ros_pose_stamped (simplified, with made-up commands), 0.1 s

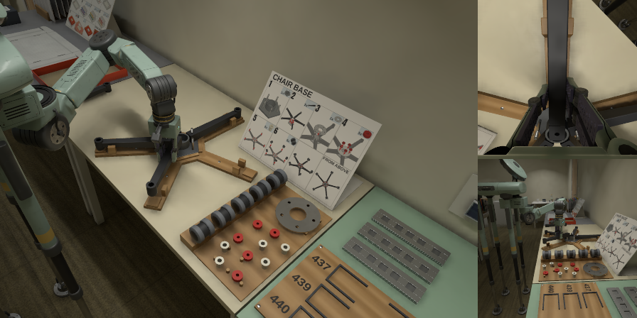R 504 -209 80, 0 0 -100, -58 81 0, 28. Base. Camera 40 -957 828, 55 51 -66, 72 -70 6
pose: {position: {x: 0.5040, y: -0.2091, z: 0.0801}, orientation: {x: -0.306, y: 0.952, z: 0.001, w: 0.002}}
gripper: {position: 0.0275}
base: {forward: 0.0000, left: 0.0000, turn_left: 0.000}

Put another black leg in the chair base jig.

pose: {position: {x: 0.5041, y: -0.2092, z: 0.0768}, orientation: {x: -0.306, y: 0.952, z: 0.000, w: 0.001}}
gripper: {position: 0.0000}
base: {forward: -0.0002, left: -0.0001, turn_left: 0.000}
